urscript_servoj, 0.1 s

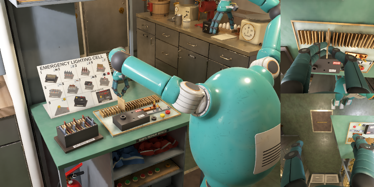R joints 156 80 -104 92 135 -115 -44, 328 -271 457, 0 0 -100, 0 100 0, 126, tips 0 -75 146, 12 74 147, -12 74 147. L joints 110 52 -106 70 -66 77 -60, 569 234 115, 0 4 -100, -7 -100 -4, 0, tips 0 9 145, 12 -8 147, -12 -8 147. Torso joints 482. Base. Camera -717 938 843, 75 -49 -45, -55 -83 -1
servoj([2.7148, 1.3877, -1.8084, 1.6002, 2.3580, -1.9991, -0.7655]) # right
rq_move(0) # right
set_thumb([0.000, -0.075, 0.146]) # right
set_index([0.012, 0.074, 0.147]) # right
set_middle([-0.012, 0.074, 0.147]) # right
servoj([1.9178, 0.9094, -1.8454, 1.2262, -1.1448, 1.3414, -1.0504]) # left
rq_move(255) # left
set_thumb([0.000, 0.009, 0.145]) # left
set_index([0.012, -0.008, 0.147]) # left
set_middle([-0.012, -0.008, 0.147]) # left
set_torso([0.482])
set_base([0.000, 0.000, 0.0000])

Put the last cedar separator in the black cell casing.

servoj([1.9254, 0.9117, -1.8425, 1.2243, -1.1420, 1.3516, -1.0525]) # left
set_thumb([0.000, 0.000, 0.141]) # left
set_index([0.012, 0.001, 0.144]) # left
set_middle([-0.012, -0.001, 0.143]) # left
